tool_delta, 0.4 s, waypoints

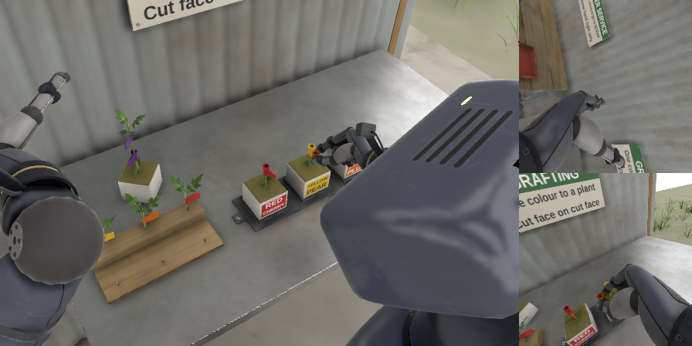R 134 695 696, -73 64 23, 26 -4 96, 0, tips 15 36 125, 17 56 126, 6 45 62, -10 43 56, -22 42 51. L -262 350 438, 0 -11 99, 93 -38 -4, 96, tips 15 12 123, 21 -106 124, 4 -106 125, -13 -107 122, -28 -104 102. Camera 858, 2 73 68, 100 -2 0

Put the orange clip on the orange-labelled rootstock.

R480588460493500506500t504515495i502484494m500499500r500500500l501499500 L500500500
